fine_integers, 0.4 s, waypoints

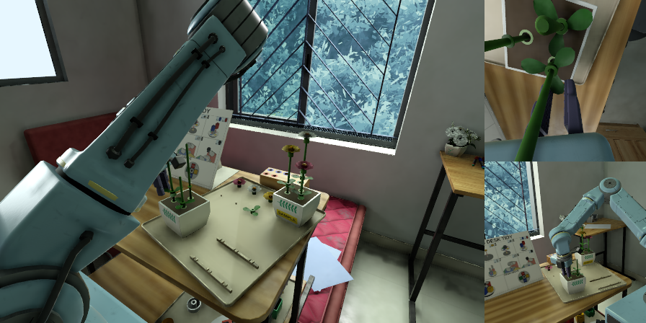R 421 215 900, 4 -17 -98, -97 -26 1, 17. Camera 42 -266 1232, 79 47 -40, 52 -86 0
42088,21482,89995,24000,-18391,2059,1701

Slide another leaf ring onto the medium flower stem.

42098,21489,90000,24017,-18375,2053,3201
